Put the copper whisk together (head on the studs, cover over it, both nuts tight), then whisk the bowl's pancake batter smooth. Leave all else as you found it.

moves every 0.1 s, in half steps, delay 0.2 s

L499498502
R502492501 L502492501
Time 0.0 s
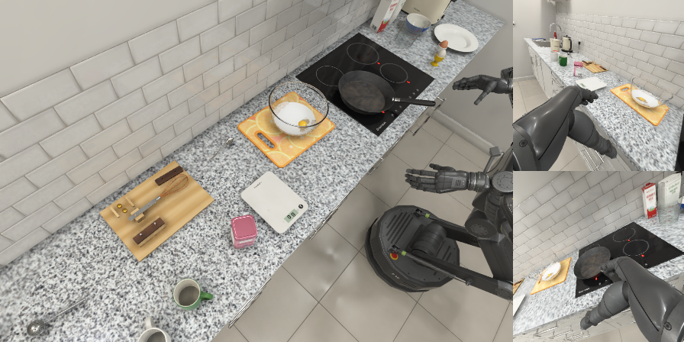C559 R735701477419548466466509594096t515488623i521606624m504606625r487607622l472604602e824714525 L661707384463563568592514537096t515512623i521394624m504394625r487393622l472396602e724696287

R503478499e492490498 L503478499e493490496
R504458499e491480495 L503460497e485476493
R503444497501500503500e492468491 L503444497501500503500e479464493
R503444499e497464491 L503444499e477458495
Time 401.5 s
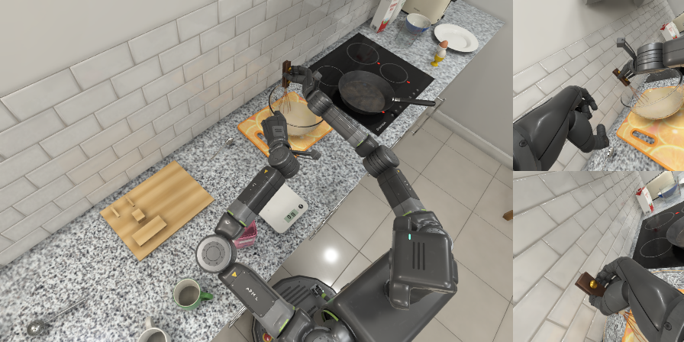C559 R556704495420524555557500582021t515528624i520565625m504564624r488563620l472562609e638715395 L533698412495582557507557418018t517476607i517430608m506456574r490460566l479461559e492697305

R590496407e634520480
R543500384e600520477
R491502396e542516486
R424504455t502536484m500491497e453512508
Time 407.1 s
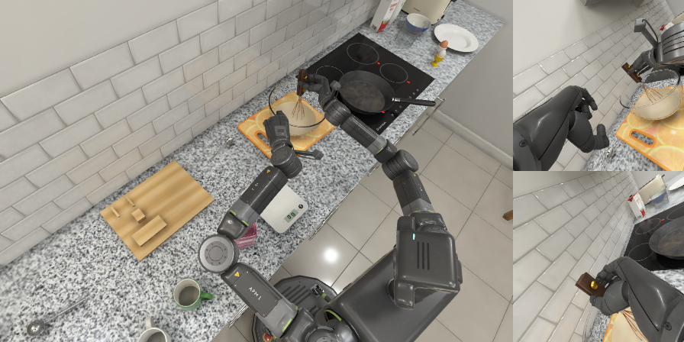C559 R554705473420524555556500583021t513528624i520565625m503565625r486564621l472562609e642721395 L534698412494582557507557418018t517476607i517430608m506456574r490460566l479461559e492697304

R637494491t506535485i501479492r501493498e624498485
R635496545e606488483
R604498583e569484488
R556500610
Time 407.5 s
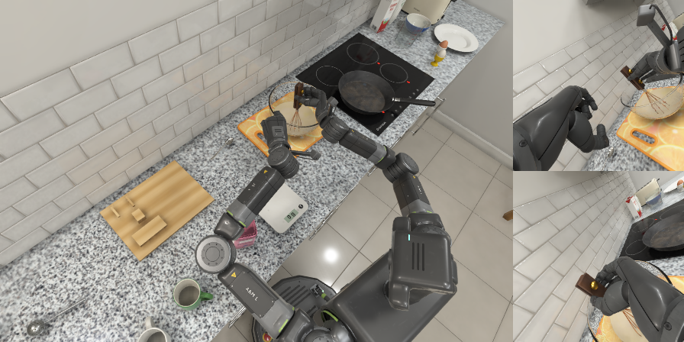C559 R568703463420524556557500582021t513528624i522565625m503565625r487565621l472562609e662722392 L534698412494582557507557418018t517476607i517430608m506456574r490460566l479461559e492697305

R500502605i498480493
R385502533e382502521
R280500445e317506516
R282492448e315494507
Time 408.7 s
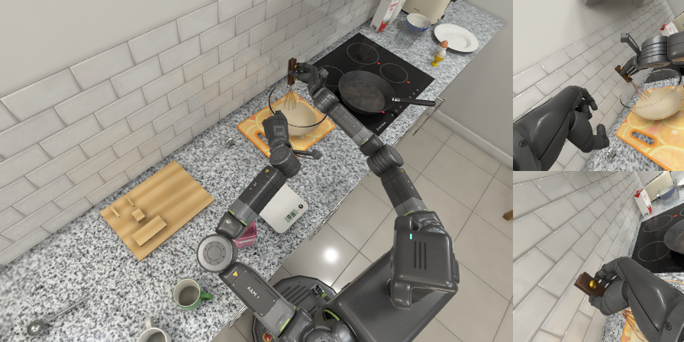C559 R563704496420524555557500582021t516528624i523565626m504564625r487563621l472562609e644716396 L534698412494582557507557418018t517476607i517430608m506456574r490460566l479461559e492697305

R341502332e432532495
R337494331
R454488372
R583488438
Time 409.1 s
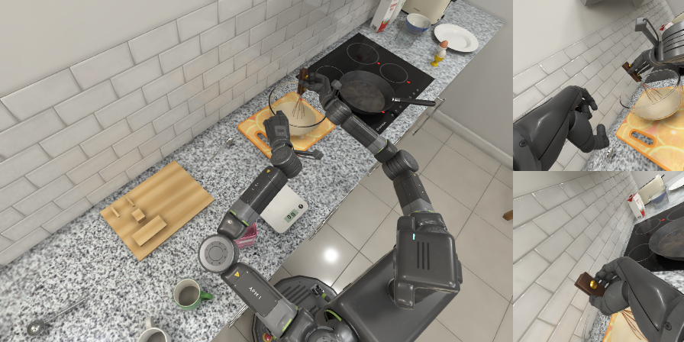C559 R555705473420524555556500583021t515528624i522565625m503565625r487564621l472562609e642722394 L535698412494582557507557418018t517476607i517430608m506456574r490460566l479461559e492697304

R636494486m501490496r502492497e624498487
R634496540e610486484
R609496580e575480488
R559500607i498479491r500494498e517484499
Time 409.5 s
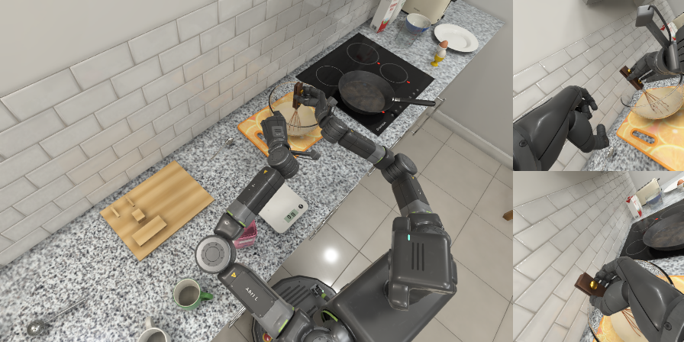C559 R568703463420524556557500582021t514528624i523564625m504565625r487564621l472562609e662722392 L534698412494582557507557418018t517476607i517430608m506456574r490460566l479461559e492697305

R507502609e463488511
R397504541e388500521
R285500451e321508517
R276492444e313498506
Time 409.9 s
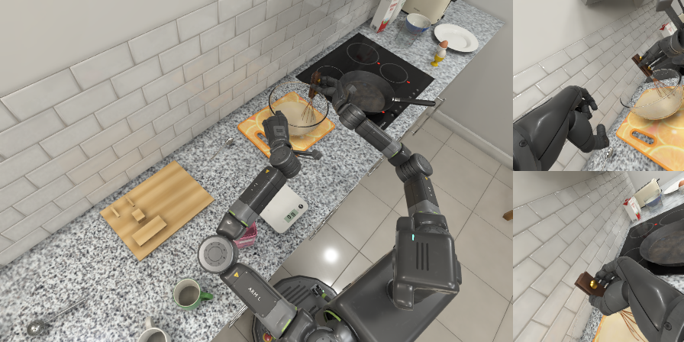C559 R577704483420524555557500582021t516528624i523565625m504564625r487563621l472562609e657720394 L534698412494582557508557418018t517476607i517430608m506456574r490460566l479461559e492697304

R364484514e358474499
R482486589e434462498
R556492610e480464504
R601496584e536482507
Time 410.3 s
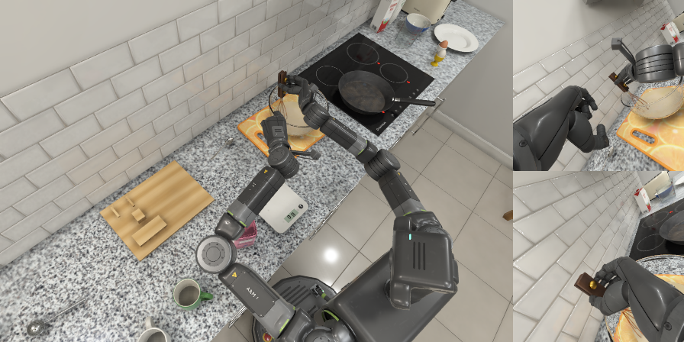C559 R543704481420524555557500582021t515528624i523564625m504564625r487563621l472562609e630717394 L533698412495582557508557418018t517476607i517430608m506456574r490460566l479461559e492697305

R623496541e584504508
R599496506e585512504
R550494495
hold
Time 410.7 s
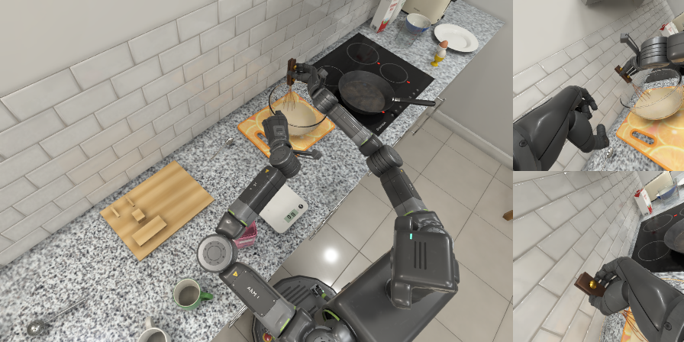C559 R562704495420524555557500582021t515528624i523565625m504564625r487563620l472562609e643716396 L534698412494582557507557418018t517476607i517430608m506456574r490460566l479461559e492697305

hold
hold
hold
hold
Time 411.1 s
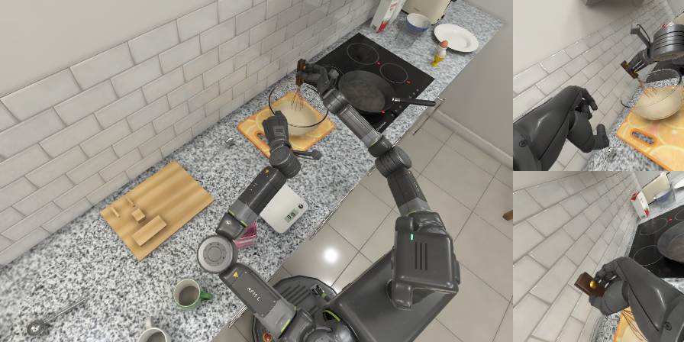C559 R565704495420524555557500582021t515528624i523565625m504564625r487563621l472562609e643716396 L533698412494582557508557418018t517476607i517430608m506456574r490460566l479461559e492697304

R503496497
R503496499
hold
Ri497478491r501495498
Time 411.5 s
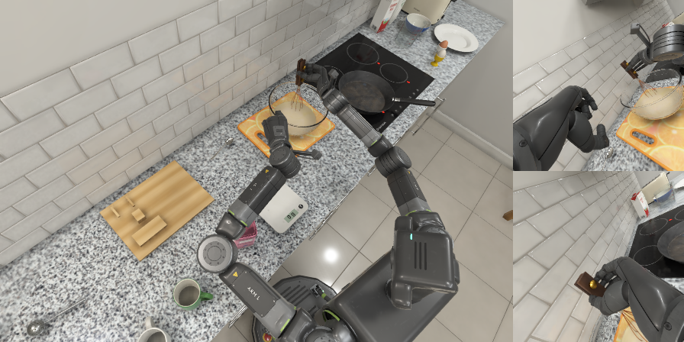C559 R566703495420524555557500582021t515528624i523565625m504564625r487563620l472562609e644716396 L534698412494582557507557418018t517476607i517430608m506456574r490460566l479461559e492697305

R499496496
hold
hold
R538500474
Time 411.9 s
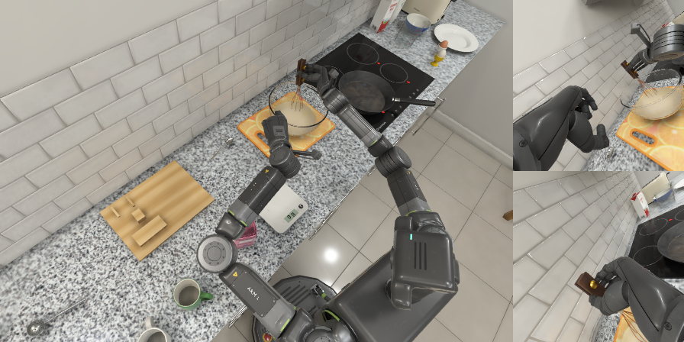C559 R566704495420524555557500582021t515528624i520565625m504564625r488563620l472562609e644716396 L534698412494582557507557418018t517476607i517430608m506456574r490460566l479461559e492697305

R552502443
R453502382e517530493
R337498333e421526498
R357492335
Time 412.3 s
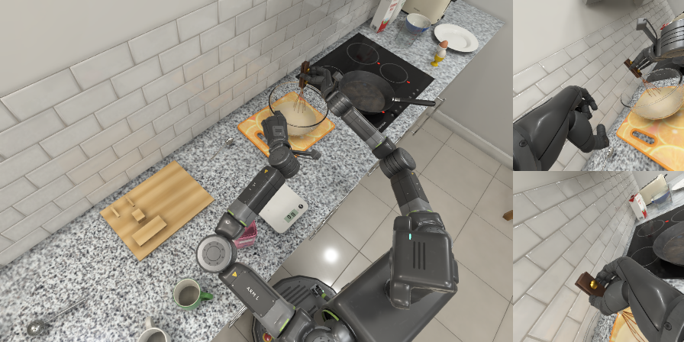C559 R572704489421524556557500582021t515528624i520565625m504564625r488563620l472562609e653720394 L534698412494582557507557418018t517476607i517430608m506456574r490460566l479461559e492697305

R479488382
R597490451
R637496497e624496485
R632498548e603484484
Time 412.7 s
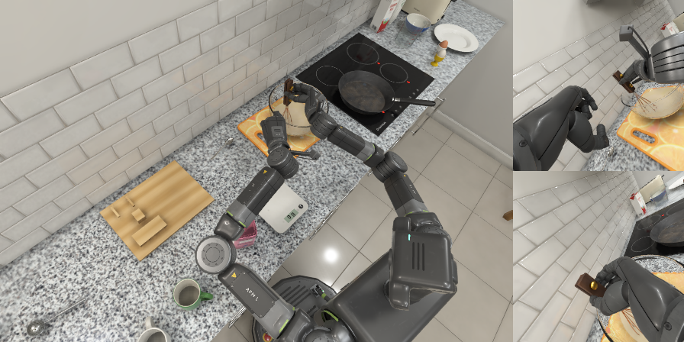C559 R555703463420524556557499582021t513528624i520564625m504565625r488564621l472562609e651724394 L532698412495582557508557418018t517476607i517430608m506456574r490460566l479461559e492697305

R603498585e566480489
R550502608e508484502
R491502602
R371502524
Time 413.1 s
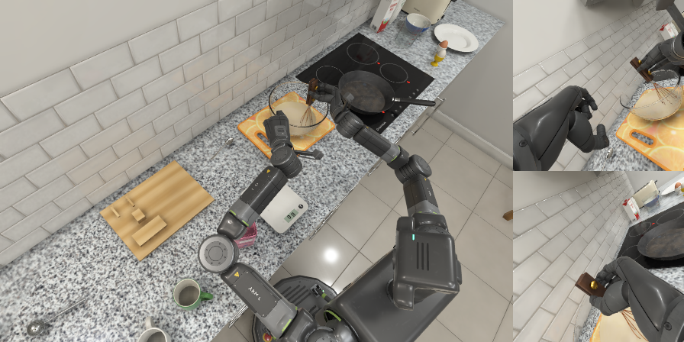C559 R578704473420524555557500582021t514528624i520565625m504565625r488563620l472562609e665721392 L535698412494582557507557418018t517476607i517430608m506456574r490460566l479461559e492697305

R275498442e313506514
R287490452e320490504
R390484530r501496499e377466499
R507490599e448462500
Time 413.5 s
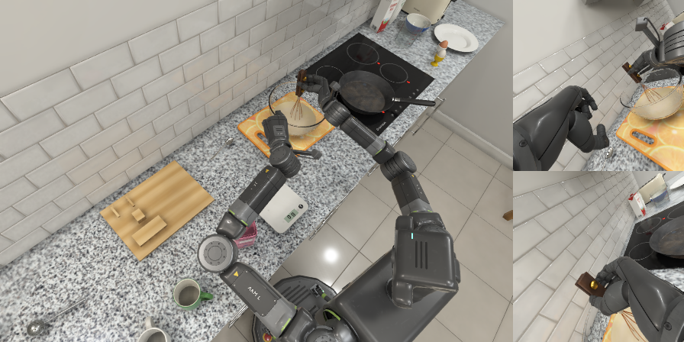C559 R551705476420524554556500583021t515528624i520565625m504564625r488563620l472562609e636720394 L534698413494582557507557418018t517476607i517430608m506456574r490460566l479461559e492697304

R569494612e492466504
R612496584e546484508
R631498543e590504507
R627498490e621522501
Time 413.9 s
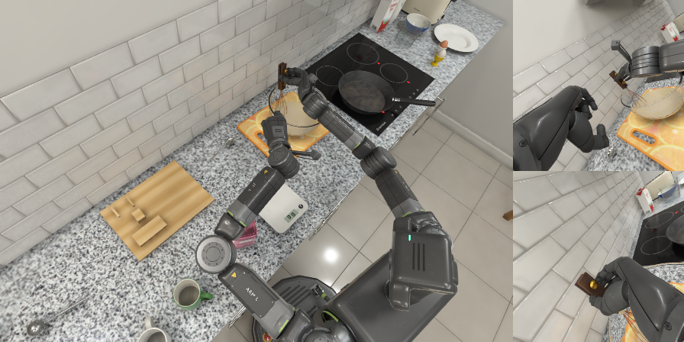C559 R551704493420524555557500582021t515528624i520565625m504564625r488563620l472562609e633714395 L534698412494582557507557418018t517476607i517430608m506456574r490460566l479461559e492697305

R596500442e623530490
R465502378e534534492
R335500331e426532495
R346492332
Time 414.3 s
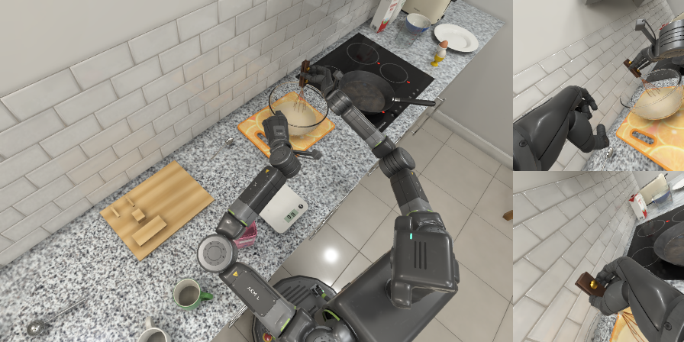C559 R573704490420524556557500582021t515528624i520565625m504564625r488563620l472562609e653719394 L534698412494582557507557418018t517476607i517430608m506456574r490460566l479461559e492697305

R465488378
R591490445
R637496493t506536485m500489496e624498485
R633496544e608484484
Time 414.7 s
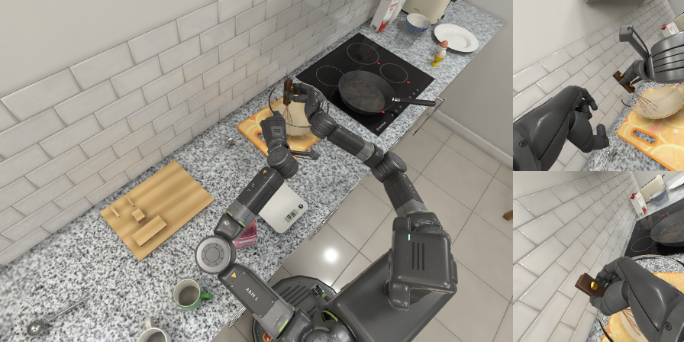C559 R554704463420524556557499582021t513528624i520564625m504565625r488565621l472562609e650724394 L532699412495582557508557418018t517476607i517430608m506456574r490460566l479461559e492697305

R606496584e571478489
R554500607e512484502
R500502605e458490514
R383502530e382502521
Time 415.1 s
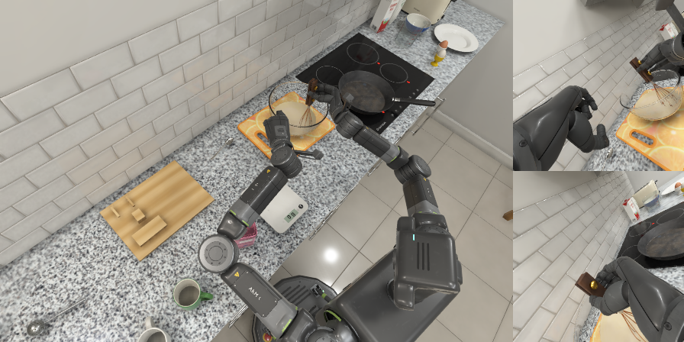C559 R578704473420524555557500582021t515528624i520565625m503564625r489563620l472562609e665721392 L535698412494582557507557418018t517476607i517430608m506456574r490460566l479461559e492697305

R278500447e315506515
R282490448
R375484523
R495488595
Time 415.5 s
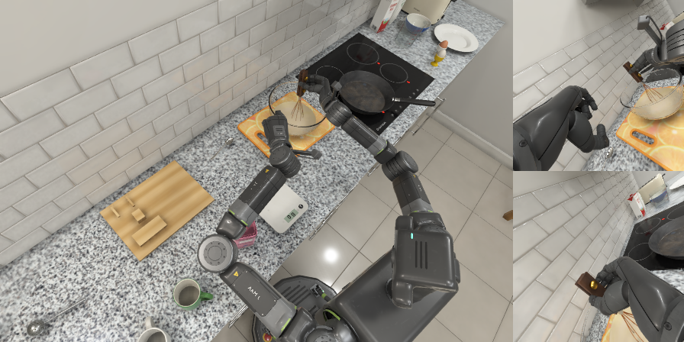C559 R553705477420524554556500583021t515528624i520565625m503564625r489563620l472562609e637721394 L534698413494582557507557418018t517476607i517430608m506456574r490460566l479461559e492697304

R561496612
R608496584e543480509
R632496548e589496509
R630496495e623516503
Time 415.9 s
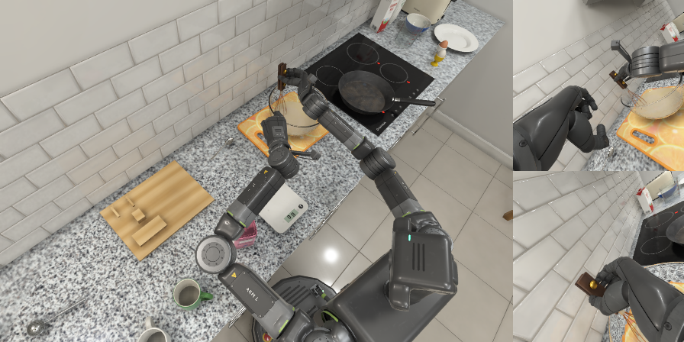C559 R550704492420524555557500582021t515528624i520565625m503564625r489562620l472562609e632715395 L534698412494582557507557418018t517476607i517430608m506456574r490460566l479461559e492697305

R603500446e624528491
R478502384e543534490
R340500334e428532494
R335494331e417530497
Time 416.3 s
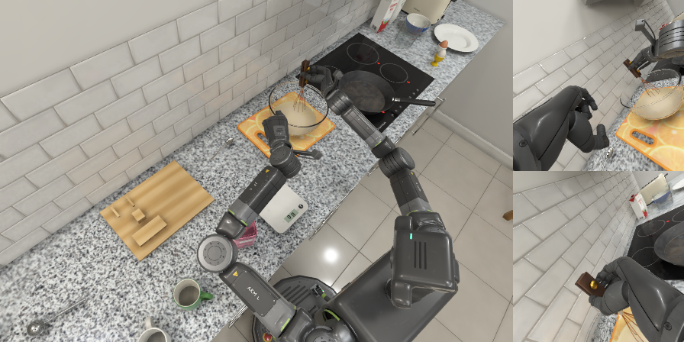C559 R573704490420524556557500582021t515528624i520565625m503564625r489562620l472562609e653719394 L534698412494582557507557418018t517476607i517430608m506456574r490460566l479461559e492697305

R452488372t503537484m501491496r500497499e499522496
R579488443e586510494
R628494492e615500488
R602496515
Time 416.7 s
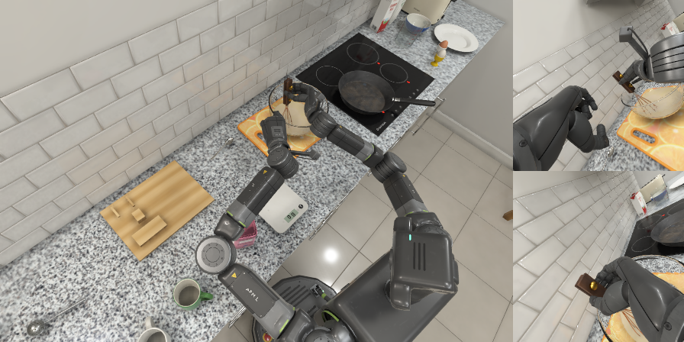C559 R554704463420524556557499582021t513528624i520564625m504565625r488565621l472562609e650724394 L532699412495582557508557418018t517476607i517430608m506456574r490460566l479461559e492697305

R547496511
R501498498
hold
hold
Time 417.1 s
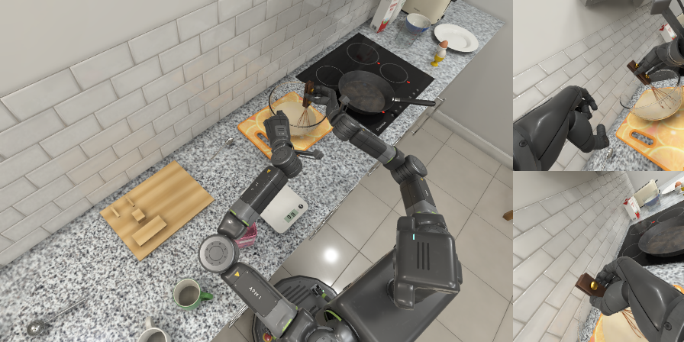C559 R570704465420524555557500582021t513528624i520564625m504564625r488564621l472562609e661723392 L535698412494582557507557418018t517476607i517430608m506456574r490460566l479461559e492697305

hold
hold
R503496497
R501498498t506537484i500479492r500496499
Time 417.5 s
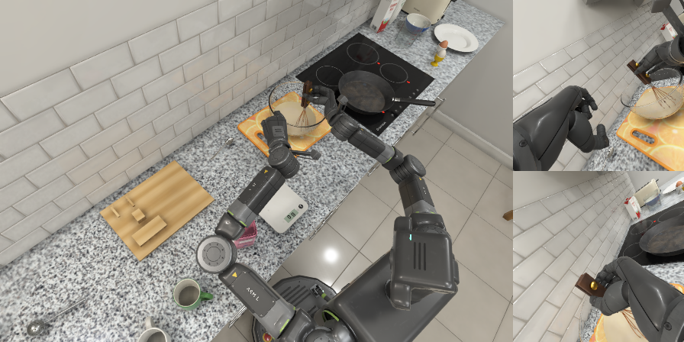C559 R569703465420524555557500582021t513528624i520564625m504564625r488564621l472562609e661723392 L534698412494582557507557418018t517476607i517430608m506456574r490460566l479461559e492697305

hold
hold
hold
hold
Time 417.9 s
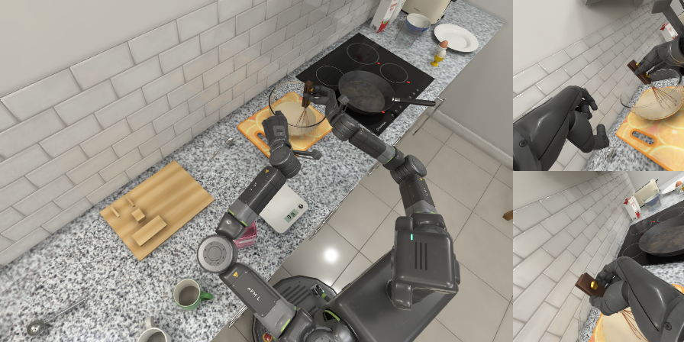C559 R570704465420524555557500582021t514528624i519564625m504564625r488564621l472562609e661723392 L534698412494582557507557418018t517476607i517430608m506456574r490460566l479461559e492697305

R538496533
R566496571
R559498605e512482502
R501502597e458484514
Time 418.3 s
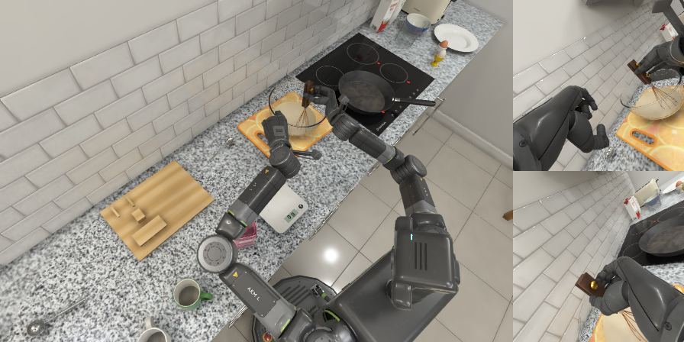C559 R573704469420524555557500582021t514528624i519564625m504564625r488563621l472562609e664723391 L534698412494582557507557418018t517476607i517430608m506456574r490460566l479461559e492697305

R378502522e378498522
R269500442e311508514
R284492453e319494504
R385484531e375468498
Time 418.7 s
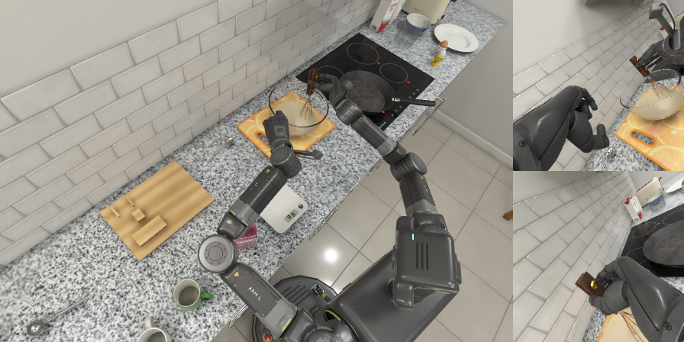C559 R566705481420524555556500583021t515528624i519565625m504564625r488563621l472562609e646722394 L534698413494582557507557418018t517476607i517430608m506456574r490460566l479461559e492697304

R509488599e449460503
R572494611e494464506
R614498584e548484507
R633496544e590502507
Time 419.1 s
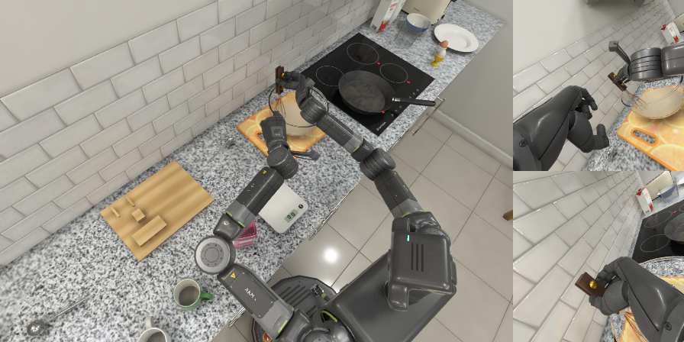C559 R546704487420525555557500582021t515528624i519565625m504564625r488563620l472562609e630716394 L533698412495582557508557418018t517476607i517430608m506456574r490460566l479461559e492697305

R629498490e621522501
R598500443e623530490
R465502380e532534491
R335500331e424534495
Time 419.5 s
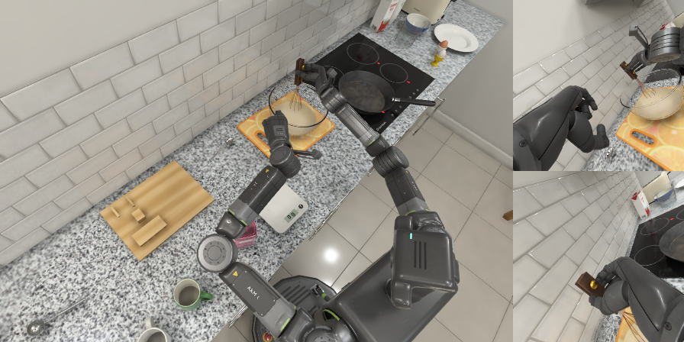C559 R570704494420524555557500582021t515528624i519565625m504564625r488563621l472562609e651718395 L534698412494582557507557418018t517476607i517430608m506456574r490460566l479461559e492697305

R346494332e423528497
R467490378e510520495
R591490445e597508491
R637496493e622500486
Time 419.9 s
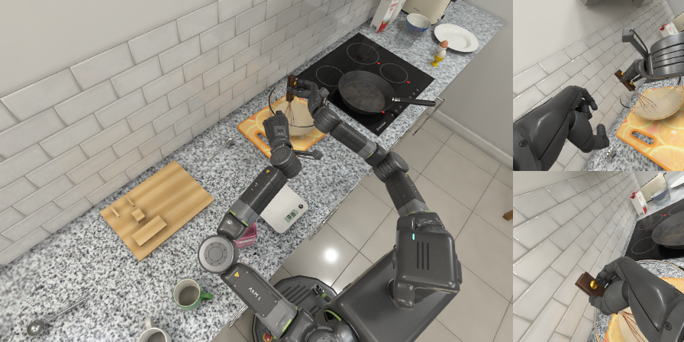C559 R551704467420524555557499582021t514528624i519564625m504565625r488564621l472562609e645724394 L532699412495582557508557418018t517476607i517430608m506456574r490460566l479461559e492697304

R633496544e605488485
R604498583e569486488
R554500607e510484501
R498502604e456486513
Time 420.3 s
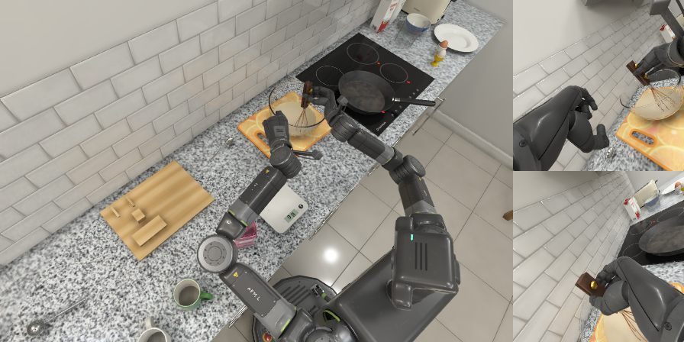C559 R575704468420524555557500582021t514528624i519565625m504565625r488564621l472562609e665723391 L535698412494582557507557418018t517476607i517430608m506456574r490460566l479461559e492697305

R385502533e382500521
R278500447e315508515
R282492448e319496504
R378484522e368470498
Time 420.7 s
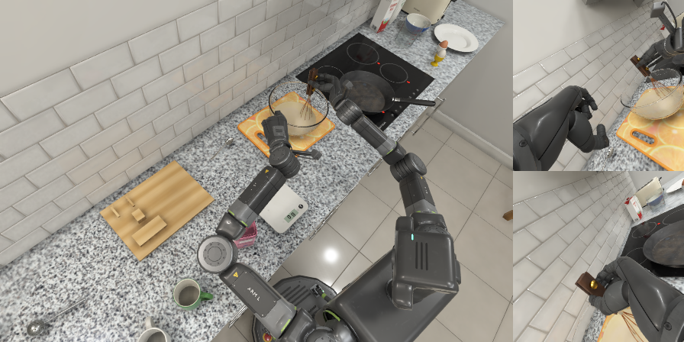C559 R567705482420524555556500583021t515528624i519565625m504564625r488563621l472562609e646722394 L534699413494582557507557418018t517476607i517430608m506456574r490460566l479461559e492697304

R496488593e441458502
R562494610t503537484e487462507
R607496586e539482508
R631496550e584502508
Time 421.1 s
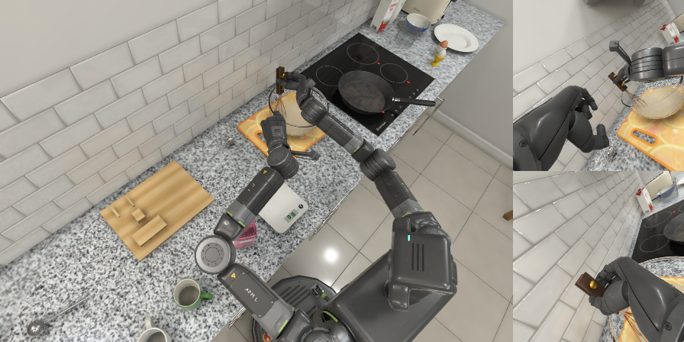C559 R546704487420525555557500582021t515528624i519565625m504564625r488563620l472562609e630716394 L533698412495582557508557418018t517476607i517430608m506456574r490460566l479461559e492697305

R630496495e619520502
R603500446e624528491
R478502384e545534491
R340500334e428534494
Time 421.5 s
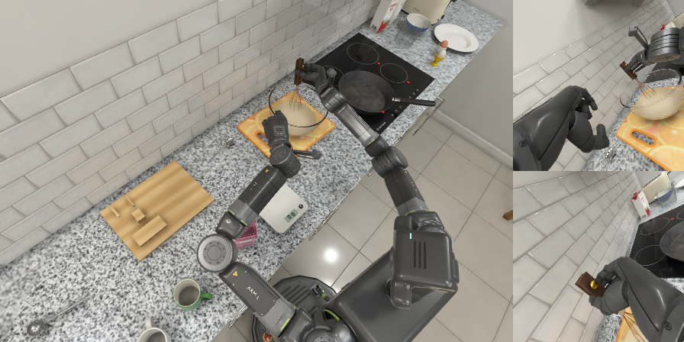C559 R570704494420524555557500582021t515528624i519565625m504564625r488563621l472562609e651719395 L534698412494582557507557418018t517476607i517430608m506456574r490460566l479461559e492697305

R337496331e417530497
R454488372e500522494
R583490438e591510491
R635496486e622500486
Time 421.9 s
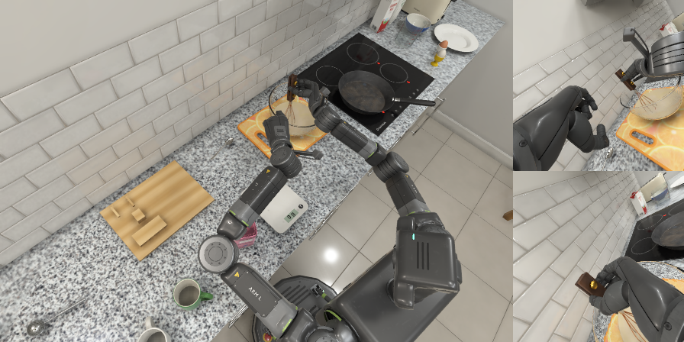C559 R551704467420524555557499582021t514528624i519565625m504565625r488564621l472562609e644724394 L533698412495582557508557418018t517476607i517430608m506456574r490460566l479461559e492697304

R634496540e607488486
R607498580e573484489
R557500606e515484500
R511502611e465486512
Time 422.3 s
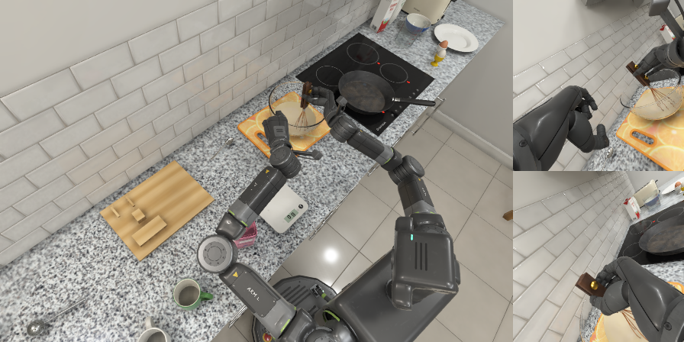C559 R574703467420524555557500582021t513528624i519565625m504565625r488564621l472562609e665723391 L535698412494582557507557418018t517476607i517430608m506456574r490460566l479461559e492697305

R443500560t504536484r500495498e423494518
R387498492e398504516
R390492457e415506509
R439490468
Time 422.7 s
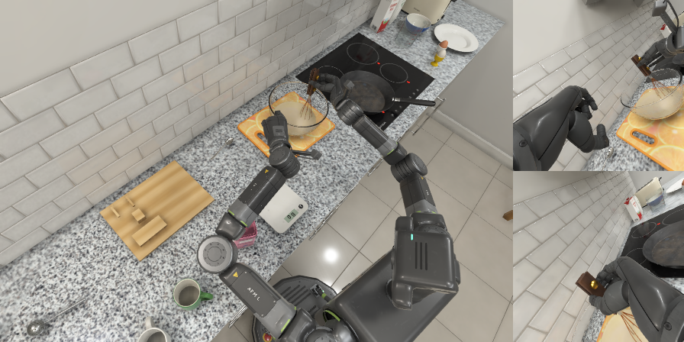C559 R573705484420524555556500583021t515528624i519565625m504564625r488563620l472562609e654722394 L534699413494582557508557418018t517476607i517430608m506456574r490460566l479461559e492697304

hold
Rr500497499
hold
hold
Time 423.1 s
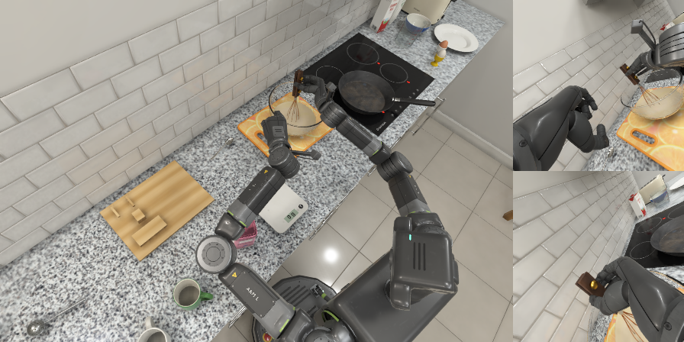C559 R562704479420524555557500582021t515528624i519565625m504564625r488563620l472562609e648722394 L534698412494582557507557418018t517476607i517430608m506456574r490460566l479461559e492697305

hold
R494496494
R492496493
R493496496
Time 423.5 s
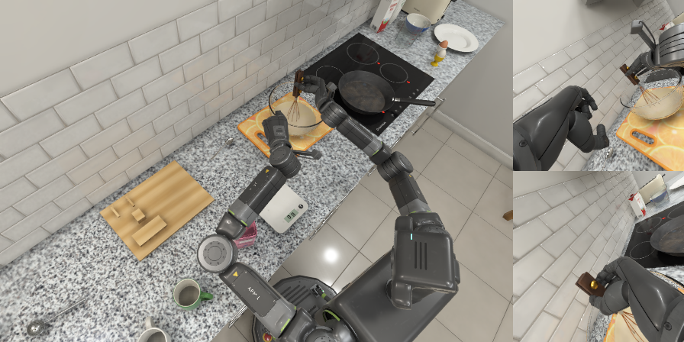C559 R562704479420524555557500582021t515528624i519565625m504564625r488563620l472562609e648722394 L534698412494582557507557418018t517476607i517430608m506456574r490460566l479461559e492697305

R495496496
hold
R499496496
hold
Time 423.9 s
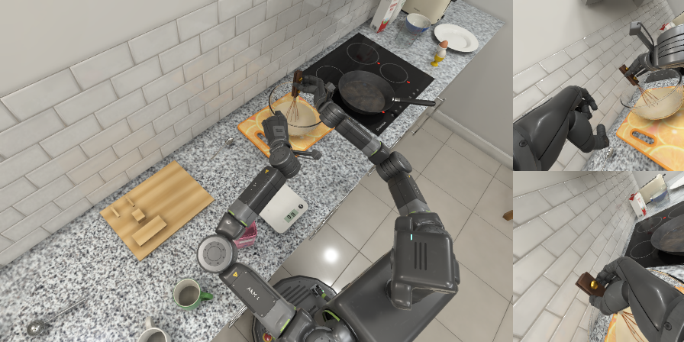C559 R560704479420524555557500582021t515528624i519565625m504564625r488563620l472562609e647722394 L534698412494582557507557418018t517476607i517430608m506456574r490460566l479461559e492697305

hold
R501492496
R501472496t502536483
R501446496
